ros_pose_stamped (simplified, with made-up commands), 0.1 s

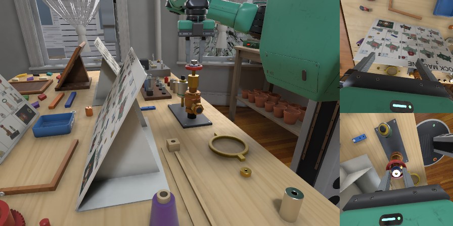R 381 -129 226, 0 -1 -100, -99 12 0, 31. L 632 92 320, 0 0 -100, 0 -100 0, 110. Base. Camera 607 578 344, -18 -90 -40, -98 20 0
right_pose: {position: {x: 0.3806, y: -0.1289, z: 0.2263}, orientation: {x: 0.662, y: -0.750, z: 0.002, w: 0.004}}
right_gripper: {position: 0.0315}
left_pose: {position: {x: 0.6320, y: 0.0920, z: 0.3199}, orientation: {x: -1.000, y: -0.001, z: -0.002, w: 0.001}}
left_gripper: {position: 0.1100}
base: {forward: 0.0000, left: 0.0000, turn_left: 0.000}

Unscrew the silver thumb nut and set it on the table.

right_pose: {position: {x: 0.3813, y: -0.1288, z: 0.2263}, orientation: {x: 0.453, y: -0.891, z: 0.001, w: 0.004}}
left_pose: {position: {x: 0.6322, y: 0.0922, z: 0.3198}, orientation: {x: -1.000, y: -0.001, z: -0.002, w: 0.001}}
base: {forward: 0.0000, left: 0.0001, turn_left: 0.000}
